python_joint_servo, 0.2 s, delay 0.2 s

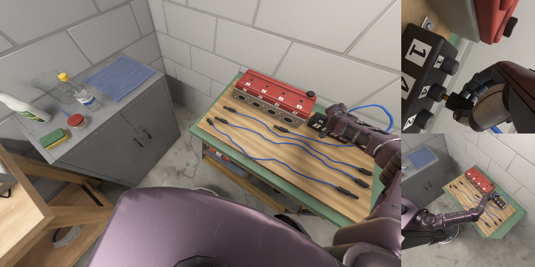R joints 73 51 -110 56 4 -31 36, 634 -506 127, 29 -85 -45, 92 37 -10, 14, tips 14 27 104, 20 54 105, 4 54 105, -9 36 47, -19 35 43. Torso joints 790. Base. Head 15 61. Camera 114 15 633, 46 13 -88, 26 -96 0
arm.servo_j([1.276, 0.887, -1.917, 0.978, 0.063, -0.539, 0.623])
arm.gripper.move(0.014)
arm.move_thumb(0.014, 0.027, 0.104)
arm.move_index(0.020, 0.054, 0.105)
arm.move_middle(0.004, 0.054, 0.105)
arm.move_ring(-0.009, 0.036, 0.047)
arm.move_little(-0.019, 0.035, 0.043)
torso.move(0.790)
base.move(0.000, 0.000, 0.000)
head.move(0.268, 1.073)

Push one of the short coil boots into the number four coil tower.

arm.servo_j([1.258, 0.876, -1.911, 0.953, 0.049, -0.527, 0.638])
arm.gripper.move(0.000)
arm.move_thumb(0.016, 0.059, 0.088)
arm.move_index(0.017, 0.035, 0.097)
arm.move_middle(0.004, 0.038, 0.098)
arm.move_ring(-0.009, 0.036, 0.046)
arm.move_little(-0.018, 0.035, 0.043)
